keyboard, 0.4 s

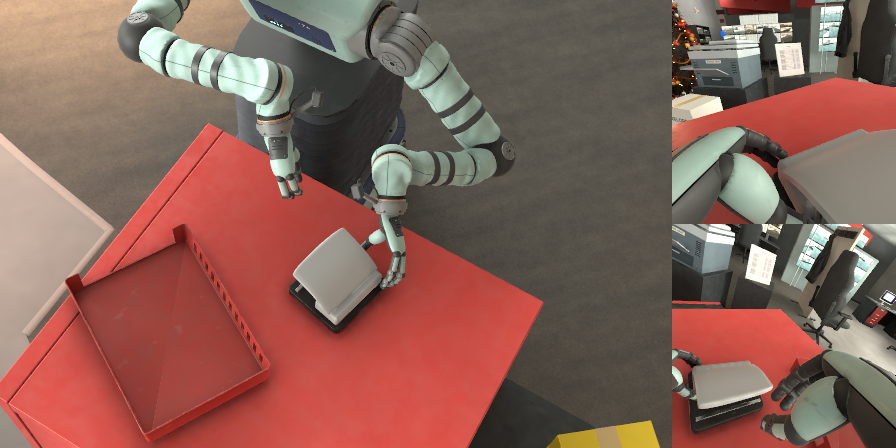R 20 1522 918, 31 95 -3, -9 0 -100, 15, tips 13 26 105, 18 53 105, 3 53 105. L 171 1698 836, -50 74 -45, -66 0 75, 68, tips 13 0 105, 18 -80 106, 4 -80 105. Camera 1739, 5 87 48, 100 -6 0

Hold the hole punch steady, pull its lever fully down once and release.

L> a1 f1 s1 x3 thumb 0 -4 0 index 0 4 0 middle 0 4 0
